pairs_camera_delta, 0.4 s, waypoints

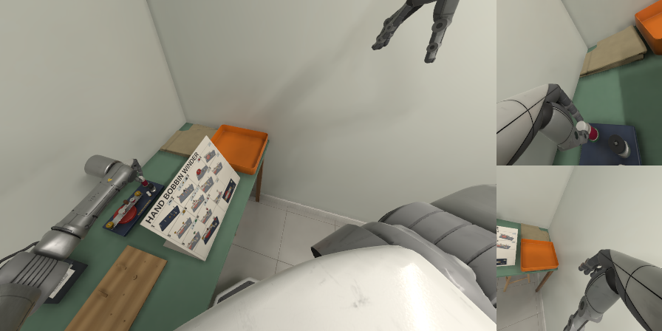R 374 -281 402, 0 66 76, -45 -68 59, 104, tips 9 -10 133, 25 112 135, 7 113 135, -11 113 131. L -529 57 811, 0 65 76, 28 73 -62, 9, tips 16 -33 134, 17 -66 135, 7 -49 68, -11 -46 60. Base. Camera 735, 0 -65 -76

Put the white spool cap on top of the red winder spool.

R: position x=+0 y=+0 z=+0 | L: position x=+0 y=+1 z=+2 grip=-9 thumb thumb_x=+0 thumb_y=-8 thumb_z=-1 index index_x=+1 index_y=+7 index_z=-2 middle middle_x=+0 middle_y=+0 middle_z=+0 ring ring_x=+0 ring_y=+0 ring_z=+0 | base forward=+0 left=+0 turn_left=+0.0
